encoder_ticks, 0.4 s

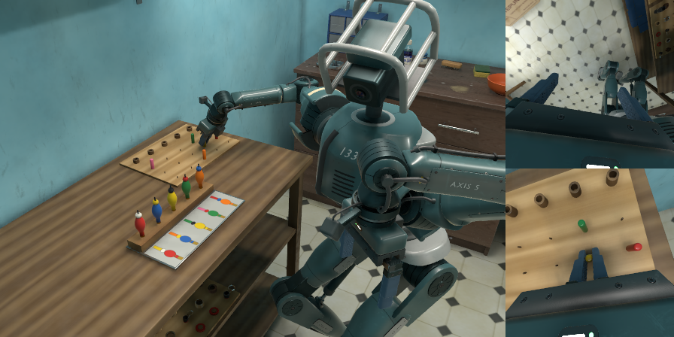R joints 113 114 -114 114 -125 75 59, 313 -616 32, 29 -41 -87, -81 -58 1, 12. L joints 25 127 1 117 133 -98 22, 270 379 281, 0 0 -100, 0 -100 0, 110. Torso joints 243. Base. Camera 611 828 822, -27 -80 -53, -94 33 -2
3333,3344,753,3343,626,2903,2720,12,2328,3488,2061,3381,3563,935,2304,110,243,0,0,2048

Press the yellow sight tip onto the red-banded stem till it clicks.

3334,3343,777,3348,638,2925,2712,0,2328,3487,2061,3381,3563,935,2304,110,243,0,0,2048
